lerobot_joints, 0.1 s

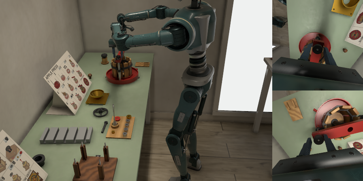R joints 84 17 -91 50 -92 85 -164, 610 -151 226, -1 0 -100, -30 95 1, 42. L joints 79 15 -82 72 -102 91 165, 534 55 228, 0 0 -100, 94 33 0, 42. Torso joints 496. Base. Camera -395 1560 973, 40 -76 -51, -89 -45 -4
{"right_j1.pos": 84.5, "right_j2.pos": 16.8, "right_j3.pos": -90.7, "right_j4.pos": 50.0, "right_j5.pos": -92.1, "right_j6.pos": 85.2, "right_j7.pos": -164.4, "right_grip.pos": 38, "left_j1.pos": 78.8, "left_j2.pos": 15.3, "left_j3.pos": -82.3, "left_j4.pos": 71.7, "left_j5.pos": -101.5, "left_j6.pos": 91.0, "left_j7.pos": 164.7, "left_grip.pos": 38, "t1.pos": 496.5, "forward.pos": 0.0, "left.pos": 0.0, "turn_left.pos": 0.0}

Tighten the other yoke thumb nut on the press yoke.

{"right_j1.pos": 84.5, "right_j2.pos": 16.9, "right_j3.pos": -90.7, "right_j4.pos": 50.1, "right_j5.pos": -92.0, "right_j6.pos": 85.2, "right_j7.pos": -164.9, "right_grip.pos": 38, "left_j1.pos": 78.8, "left_j2.pos": 15.5, "left_j3.pos": -82.3, "left_j4.pos": 72.0, "left_j5.pos": -101.6, "left_j6.pos": 90.9, "left_j7.pos": 164.9, "left_grip.pos": 38, "t1.pos": 496.5, "forward.pos": 0.1, "left.pos": 0.0, "turn_left.pos": 0.0}
